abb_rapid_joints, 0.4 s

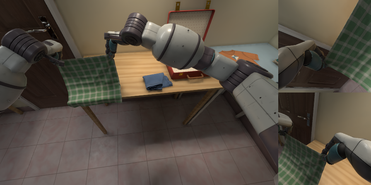R joints 91 31 -65 109 43 -64 62, 757 94 217, 6 37 -93, 95 27 17, 0, tips 20 51 153, 31 64 155, 4 57 153. L joints 63 54 -31 118 23 -82 21, 752 387 198, 22 44 -87, -97 16 -17, 0, tips 20 -53 153, 31 -65 156, 5 -59 152. Torso joints 435. Base. Head -6 54. Camera 210 -8 599, 59 -6 -81, -10 -99 0
T_ROB_R: MoveAbsJ [91.4,30.7,-65.4,108.6,43.0,-64.4,62.2], vmax, fine, tool0;
T_ROB_R: g_MoveTo 0.0;
T_ROB_R: Set_thumb [20.1,51.3,152.9];
T_ROB_R: Set_index [31.4,63.9,155.3];
T_ROB_R: Set_middle [4.3,57.0,152.5];
T_ROB_L: MoveAbsJ [62.7,54.5,-30.6,117.9,22.6,-82.0,21.0], vmax, fine, tool0;
T_ROB_L: g_MoveTo 0.0;
T_ROB_L: Set_thumb [20.4,-53.5,153.1];
T_ROB_L: Set_index [31.4,-64.9,155.7];
T_ROB_L: Set_middle [5.5,-58.5,152.1];
Set_torso [435.0];
Set_base [0.0,0.0,0.0];
Set_head [-6.0,54.0];

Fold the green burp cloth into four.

T_ROB_R: MoveAbsJ [91.5,30.5,-65.3,108.0,43.1,-64.2,61.9], vmax, fine, tool0;
T_ROB_R: Set_thumb [25.8,85.9,136.6];
T_ROB_R: Set_index [27.7,37.4,142.5];
T_ROB_R: Set_middle [6.8,48.6,147.8];
T_ROB_L: MoveAbsJ [63.2,54.1,-30.7,117.2,22.6,-81.9,20.6], vmax, fine, tool0;
T_ROB_L: Set_thumb [26.4,-88.0,136.3];
T_ROB_L: Set_index [27.6,-37.1,142.4];
T_ROB_L: Set_middle [6.5,-51.7,148.6];
